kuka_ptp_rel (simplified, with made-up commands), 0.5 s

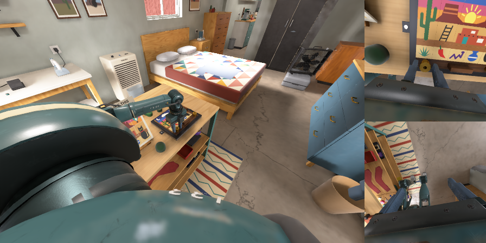R joints 113 58 -94 123 -71 97 -114, 356 -216 319, 0 0 -100, 0 -100 0, 110. L joints 32 56 -38 92 -118 90 105, 447 384 52, 0 -1 -100, 99 -12 0, 36. Torso joints 420. Base. Head 39 44. Camera 93 52 572, 56 46 -69, 64 -77 0

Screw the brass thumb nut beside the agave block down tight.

L: PTP_REL {A1 0.15, A2 0.27, A3 -0.40, A4 0.07, A5 0.25, A6 -0.36, A7 1.95}
L: GRIP(0.0)
